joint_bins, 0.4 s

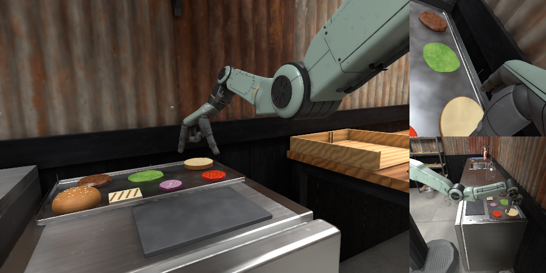R joints 14 51 54 28 -81 -50, 823 -74 68, 0 0 -100, 79 61 0, 81, tips 20 -12 147, 19 123 149, 8 53 90, -14 48 80. Torso joints 607. Camera 140 284 240, 86 -49 -16, -50 -86 -4

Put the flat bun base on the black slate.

129 126 115 130 141 120 179 128 128 128 128 128 128 128 128 128 128 128 128 128
